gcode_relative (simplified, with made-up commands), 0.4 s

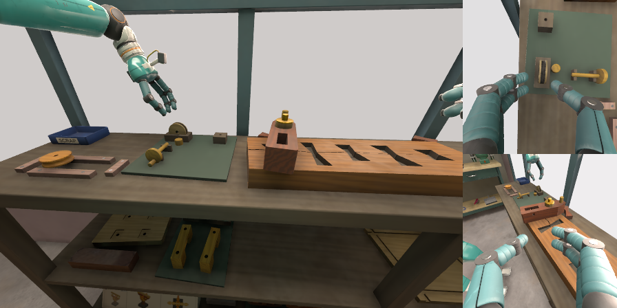R 526 -86 180, -1 90 -44, 100 1 0, 37, tips 0 -28 145, 12 26 146, -12 26 146. L 509 501 108, 20 -38 -90, -89 -45 -1, 35, tips 0 27 146, 12 -26 147, -12 -26 147. Base. Head 33 28. Camera 184 50 224, 74 48 -47, 54 -84 0

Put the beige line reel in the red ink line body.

T1 G91 G1 X0.0 Y0.0 Z0.0 A0.0 B0.0 C0.0 S37.3
T2 G91 G1 X-2.2 Y-4.9 Z-9.8 A0.0 B0.0 C-0.5 S35.5
